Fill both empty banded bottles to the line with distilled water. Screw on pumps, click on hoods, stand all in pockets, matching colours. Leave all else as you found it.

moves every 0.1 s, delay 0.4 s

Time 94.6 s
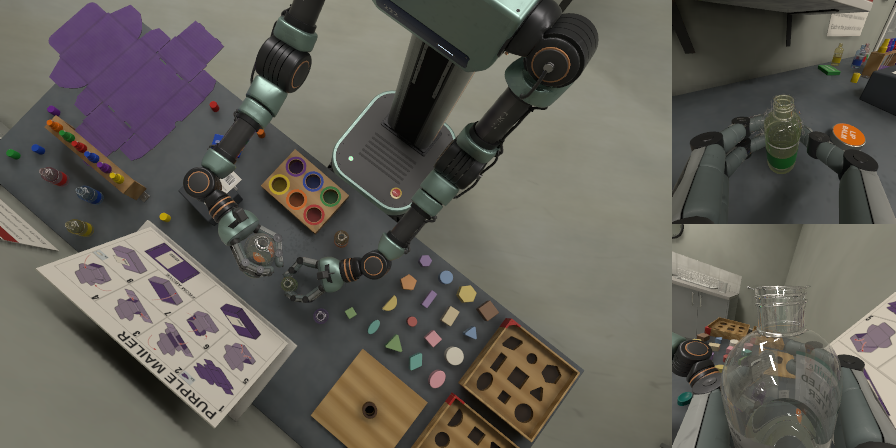C581 R469754267566504425431464438011t500482643i512510643m488509642e475740377 L474812261407531480480501598030t500522644i512476646m488475646e575761329

Lt500502500i500498500m500498500
Lt500503500i500497499m500497500
Lt500505500i500496499m500496499
Lt500506501m500496500
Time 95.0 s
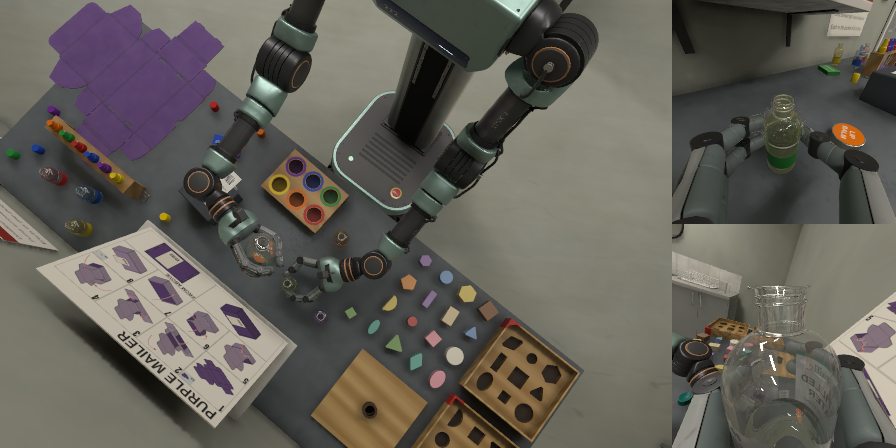C581 R469754267566504425431464438011t500482643i512510643m488509642e475740377 L474812261407531480480501598034t500524645i512474647m488473647e575761329

Li500498500m500498500
hold
hold
hold
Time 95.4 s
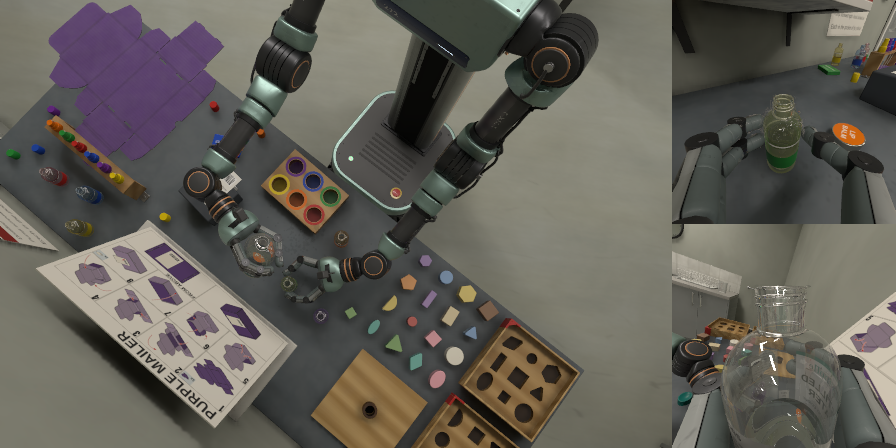C581 R469754266566504425431464438011t500482643i512510643m488509642e475740377 L474812261407531480480501598043t500530645i512470646m488469646e575761329

hold
hold
hold
L503495502
